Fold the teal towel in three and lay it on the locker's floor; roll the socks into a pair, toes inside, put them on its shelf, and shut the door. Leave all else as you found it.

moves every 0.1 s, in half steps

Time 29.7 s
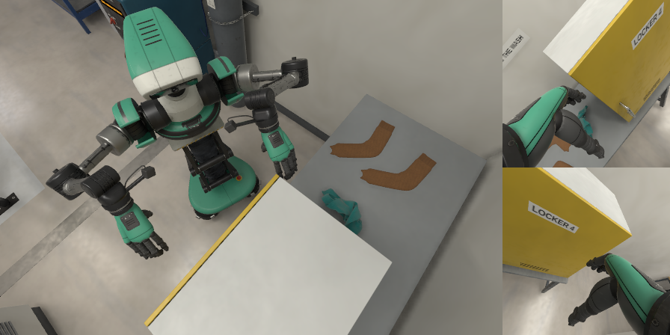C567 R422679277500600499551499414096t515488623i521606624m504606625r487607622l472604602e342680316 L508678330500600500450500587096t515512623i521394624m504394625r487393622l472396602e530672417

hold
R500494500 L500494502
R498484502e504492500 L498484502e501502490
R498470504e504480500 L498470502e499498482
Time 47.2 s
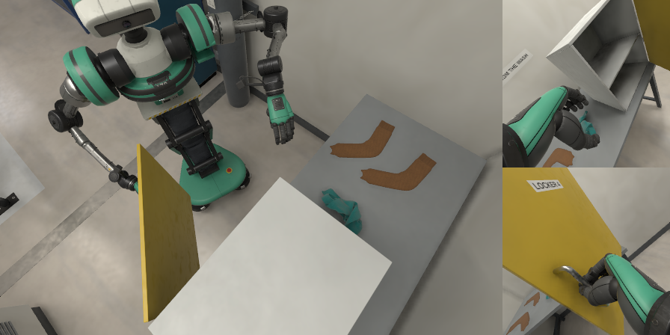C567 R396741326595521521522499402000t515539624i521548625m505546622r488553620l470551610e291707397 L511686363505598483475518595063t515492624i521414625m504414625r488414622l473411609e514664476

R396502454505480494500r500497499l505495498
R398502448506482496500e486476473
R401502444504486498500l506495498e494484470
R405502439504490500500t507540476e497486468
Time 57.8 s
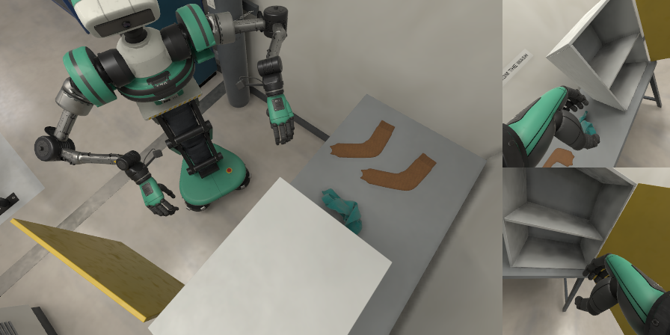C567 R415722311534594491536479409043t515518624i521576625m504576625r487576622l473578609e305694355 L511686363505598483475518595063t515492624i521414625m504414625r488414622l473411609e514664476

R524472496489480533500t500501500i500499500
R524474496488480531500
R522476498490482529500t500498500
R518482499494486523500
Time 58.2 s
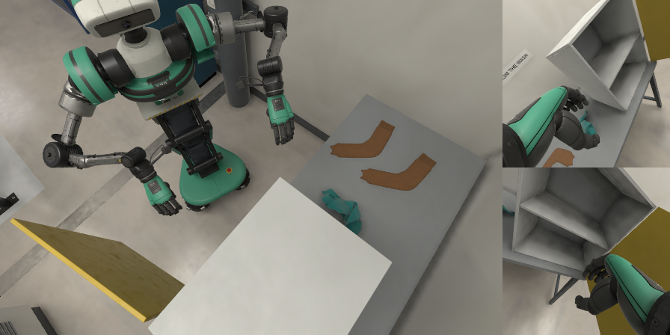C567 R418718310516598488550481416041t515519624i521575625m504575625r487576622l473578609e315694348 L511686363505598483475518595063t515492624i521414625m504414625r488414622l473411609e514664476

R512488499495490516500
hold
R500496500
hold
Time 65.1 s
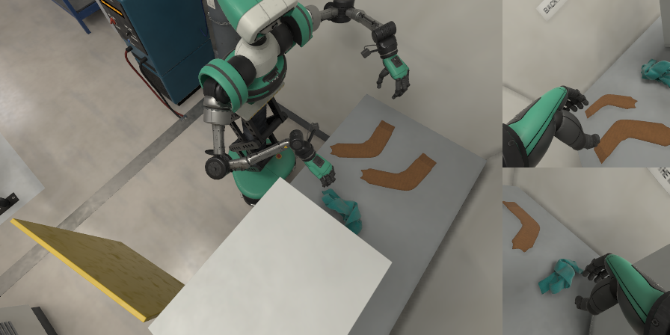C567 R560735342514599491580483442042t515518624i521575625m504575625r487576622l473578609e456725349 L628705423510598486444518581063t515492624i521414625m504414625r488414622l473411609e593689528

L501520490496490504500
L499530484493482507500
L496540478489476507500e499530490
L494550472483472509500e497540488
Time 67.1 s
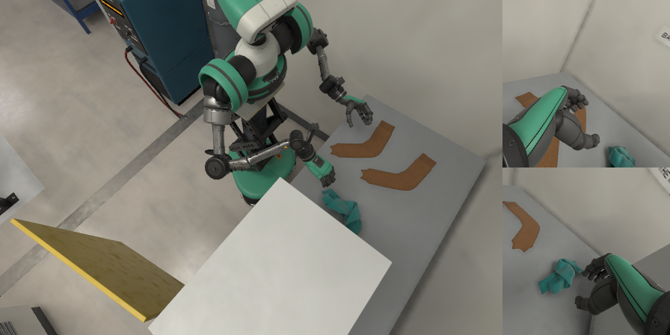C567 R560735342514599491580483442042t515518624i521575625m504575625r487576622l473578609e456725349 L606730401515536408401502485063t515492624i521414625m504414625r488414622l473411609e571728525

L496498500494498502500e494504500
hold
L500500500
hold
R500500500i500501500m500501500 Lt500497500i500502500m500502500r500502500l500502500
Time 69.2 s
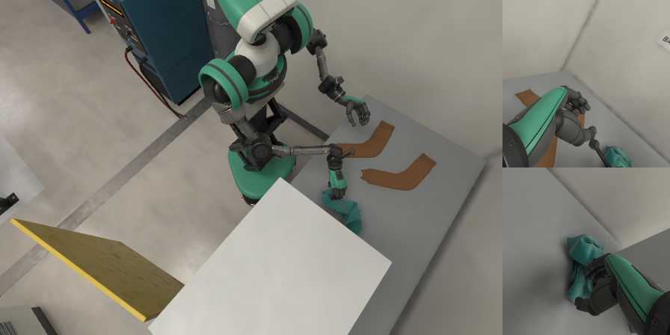C567 R586789343485597479539486409046t515516624i521578625m504577625r487578622l473580609e498733375 L606729401515534407401500484034t515477624i521429625m504429626r488428622l472426609e570729525

R500538500e504500502
R498526500e502498500
R498514498
R498508498
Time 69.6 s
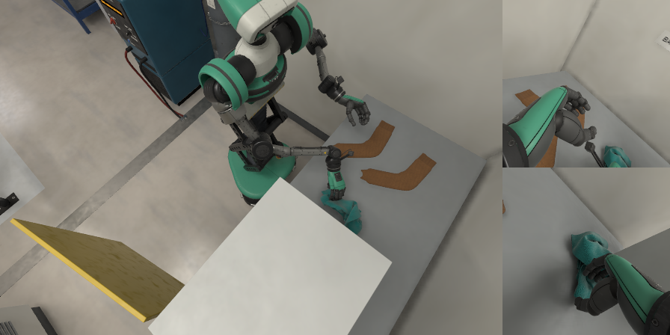C567 R586794343486597478539485409046t515516624i521577625m504578625r487578622l473580609e499733376 L606729402515534407401500484034t515477624i521428625m504428626r488428622l472426609e570729525

hold
Rr500500499
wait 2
Rr501501500
L502500498
Rm500500501
Ri500501500
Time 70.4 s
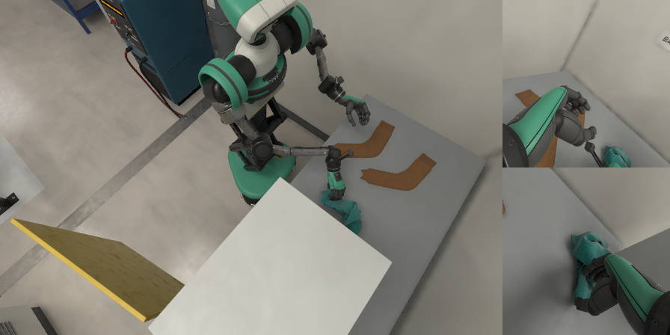C567 R586794343486597478539485409046t515516624i521577625m504578625r488578621l473580609e499733376 L606729401515534407401500484034t515477624i521428625m504428626r488428622l472426609e570729525

Rr500501501
hold
R496508498500500500500
R496510498492498495500r499500500
R496508500488496495500
R496506500492498497500
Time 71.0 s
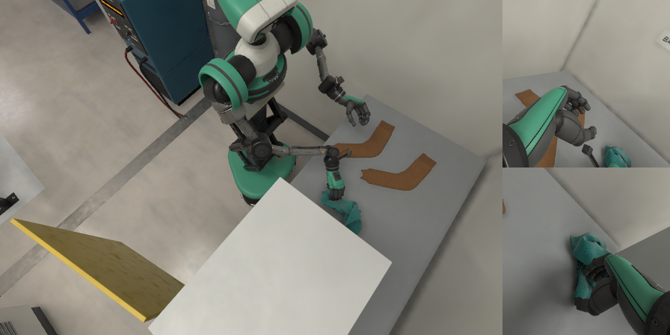C567 R586794343489596474539480410046t515516624i521578625m504578625r488579622l473580609e497734376 L606729401515534407401500484034t515477624i521428625m504428626r488428622l472426609e570729525

hold
hold
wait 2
Rt500505500i500496500m500495500r500495500l499495500 L500498498
Ri500495500
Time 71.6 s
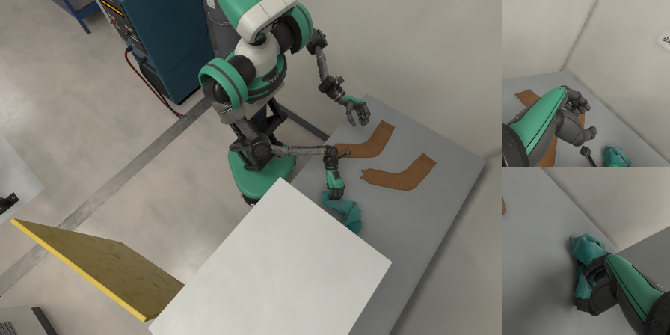C567 R586794343490595471540477411046t515516624i521578625m504578626r487578622l473580609e497734376 L606729401515534407401500484034t515477624i521428625m504428626r488428622l472426609e570729525

Rt500505500m500494500r500495500l500495500
Rt500504500i500495500m500494500r500494500l500495500
Rt500504500i500495500m500494500r500494500l500495500
Rt500504500i500495500m500494499r500494500l500495500
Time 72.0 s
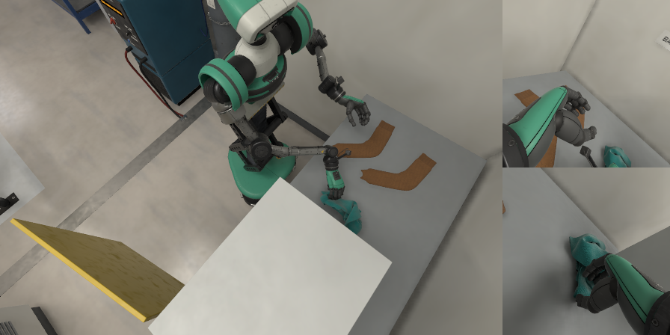C567 R586794343490595471540477411035t515523624i521573626m504573626r487570622l472572609e497734376 L606729401515534407401500484034t515477624i521428625m504428626r488428622l472426609e570729525

Rt500504500i500494500m500493499r500494500l500495500
Rt500504500i500494500r500494500l500495500
Rt500504500i500494500m500494500r500494500l500495500
Rt500505500i500493500m500495500r500494500l500495500
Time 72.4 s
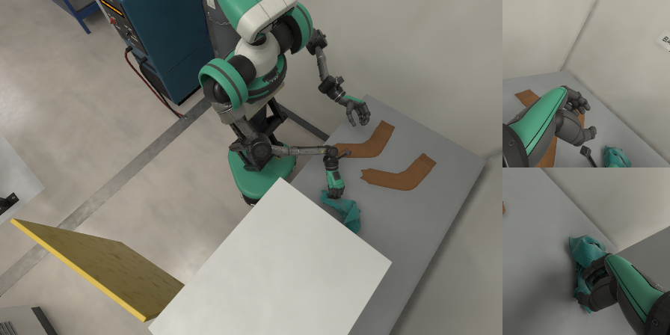C567 R586794343490595471540477411027t515527625i521569626m504569626r487563622l472566609e497734376 L606729401515534407401500484034t515477624i521428625m504428626r488428622l472426609e570729525

R498504502t500505500i500492500m500494500r500494500l500495500
Rt500505500i500491499m501494500r500494499l500495500
Rt500506500i500490499m501494500r500493499l500495500
Rt500506500i500490499m500493499r500494500l500495500
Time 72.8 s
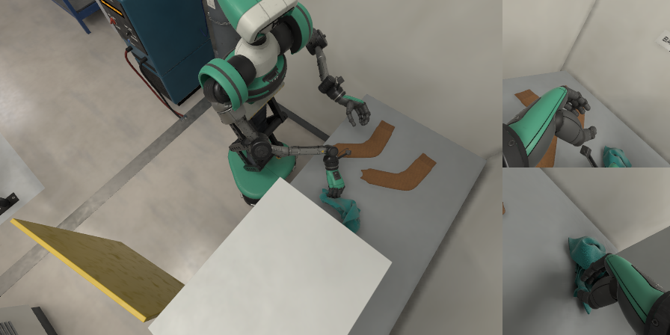C567 R586793343490595471540477411017t515531625i521562626m504564626r487556622l472560609e497734376 L606729401515534407401500484034t515477624i521428625m504428626r488428622l472426609e570729525

Rt500507499i500491499m500493499r501495500l500495500
Rt501508499i500496498m500493499r501494500l500494500
R498506500t501508499m500494499r500494499l500494500
Rt501503499m500494499l500494500
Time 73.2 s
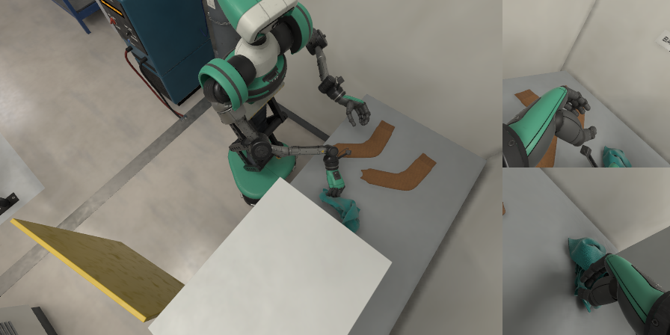C567 R586793343490595471540477411010t514534625i521561626m504559626r487550622l472553609e497734376 L606729401515534407401500484034t515477624i521428625m504428626r488428622l472426609e570729525

R498504500m500494499
Ri500497499m500494499
Rt501512497i500494498m500497498r501504500l501504500
Rt503529489i500486495m501494496
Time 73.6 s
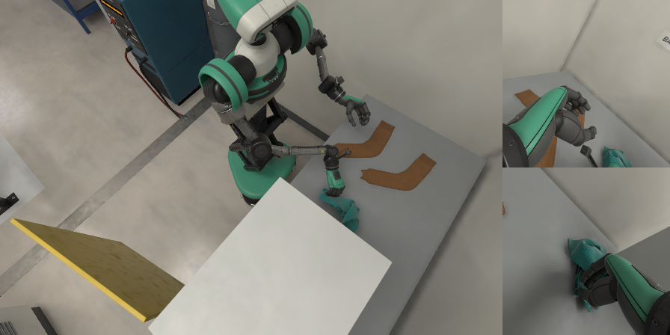C567 R586793343490595471540477411009t515534625i521560626m503555626r487548621l472550609e497734376 L606729401515534407401500484034t515477624i521428625m504428626r488428622l472426609e570729525

Rt506542478i499478490m501490494
Rt507542474i499474488m501489494
Rt507538476
R498506500i502476489
hold
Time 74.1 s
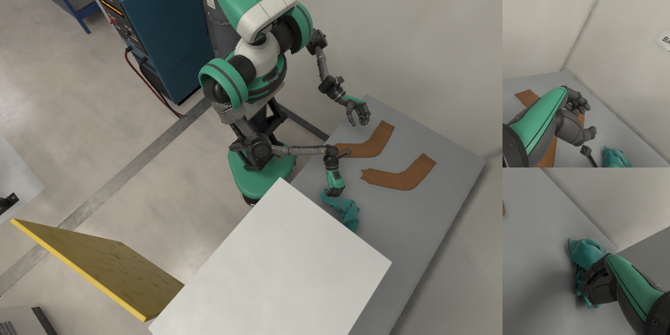C567 R586793343490595471540477411000t515544622i519559625m504555625r488552622l473554610e497734376 L606729401515534407401500484034t515477624i521428625m504428626r488428622l472426609e570729525

hold
hold
Re503490484
Re507476465
Re513466457
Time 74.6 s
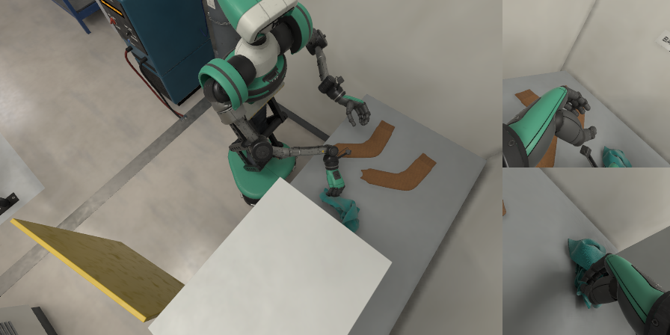C567 R586793343490595471540477411000t515544622i519559625m504555625r488552622l473554610e497732373 L606729401515534407401500484034t515477624i521428625m504428626r488428622l472426609e570729525

Re515462459
Re517460463
Re519458466
R498504498e522456470
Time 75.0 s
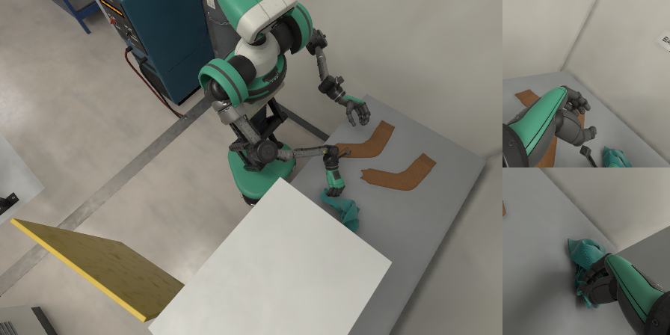C567 R586793344490595470540476411000t515544622i519559625m504555625r488552622l473554610e501724365 L606729401515534407401500484034t515477624i521428625m504428626r488428622l472426609e570729525

Re524454476
Re526452480
Re529450486
Re529452490
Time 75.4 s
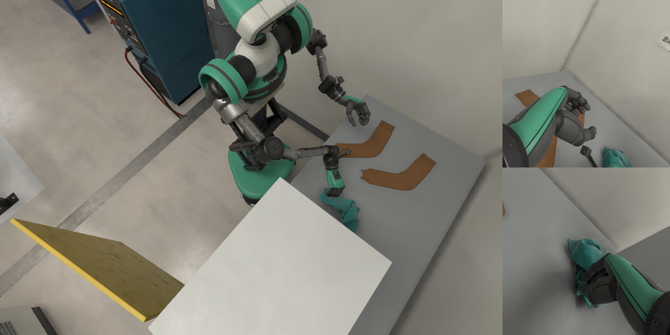C567 R586793344490595471540477411000t515544622i519559625m504555624r488552622l473554610e506715361 L606729401515534407401500484034t515477624i521428625m504428626r488428622l472426609e570729525

Re532450495
R498502498e528454498
R498490498502502500500
R498472498504504498500 L498500498
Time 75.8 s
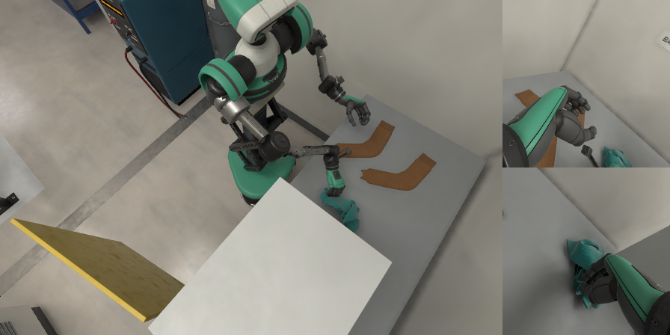C567 R586792343490595471539477411000t515544622i519559625m504555624r488552622l473554610e511706360 L606729401515534407401500484034t515477624i521428625m504428626r488428622l472426609e570729525

R496444498505506494500 L496498496
R498416500507508489500 L494494495
R498400500507510487500 L494492495
R500392500507512487500e479446462 L492494495
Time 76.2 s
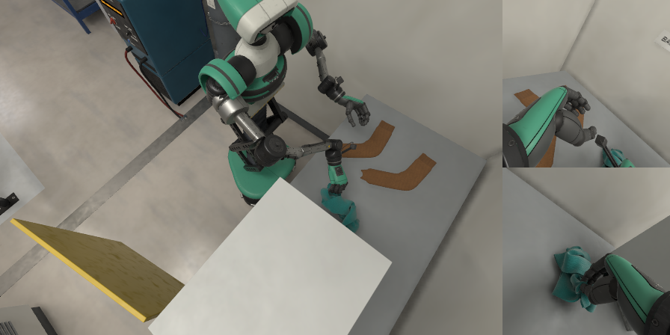C567 R586775343497597475532478408000t515544622i519558625m504555624r488552622l473554610e507699352 L605728400515534407401500484034t515477624i521428625m504428626r488428622l472426609e570730524

R500390500507512487500e479444466 L492494497
R500388500507510487500e477446468 L494494495
R500390498503512490500e484452477 L492494495
R500388498501514492500e495444486 L489492493500498500500
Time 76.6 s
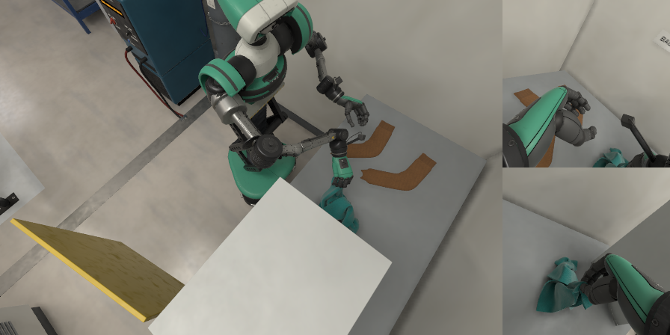C567 R586756343503598479524479405000t515544622i519558625m504555624r488552622l473554610e503688346 L603728399515534407401500484034t515477624i521428625m504428626r488428622l472426609e570731522

R502388498498516494500e504442496 L487490491500496500500
R504388498496516498500e510446503 L487490489500496500500
R506390498494516500500e517452511 L485490489500496500500
R504390498492518501500e513454511 L485488489500496500500
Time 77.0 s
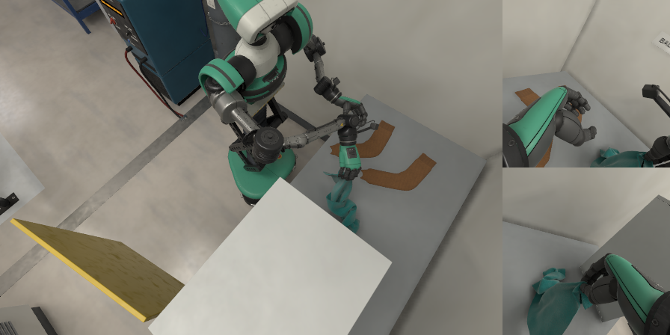C567 R586730342502597475511475404000t515544622i519558625m504555624r488552622l473554610e504677345 L600725397518534408402500481034t515477624i521428625m504428626r488428622l472426609e569734518

R504390498492518501500e515454515 L485488489500494500500
R504390498492518501500e518452519 L485490487
R504388496492518501500e518430527 L483488487500496500500
R504392498492518499500e515416533 L483490487500494500500
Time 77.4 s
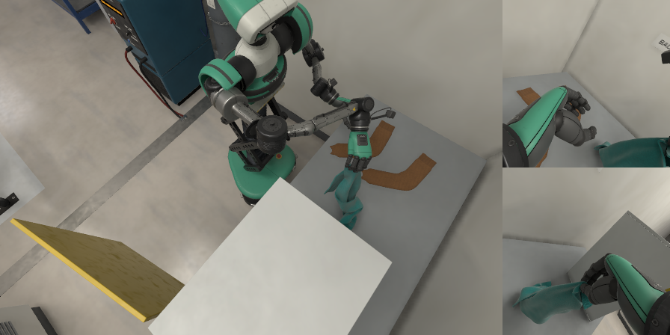C567 R587711341499595470501470405000t515544622i519558625m504555625r488552622l473554610e507666349 L598723395521534408402500478034t515477624i521428625m504428626r488428622l472426609e567737513

R504396498492516499500e515424535 L481486485500494500500
R504406500492516501500e517440539 L477484484500494500500
R508414499494516500500e517446543 L470476478498494500500
R508426499494516500500e520452547 L466476475498492500500
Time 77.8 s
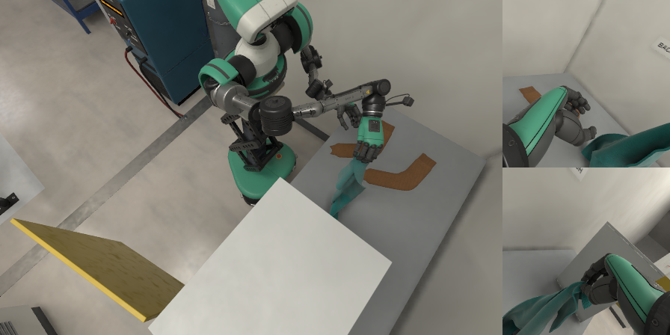C567 R588690341495594465489465407000t514544622i519558625m504556625r488552622l473554610e510652357 L592719391525534409404500473034t515478624i521428625m504428626r488428622l472426609e565741505

R508432499494516500500e520458549 L464472471498492498500
R508432501494516500500e522470548 L462470471498492498500
R508434501494514500500e524478546 L460470471498492500500
R508436501494514502500e524484550 L460470473498492500500
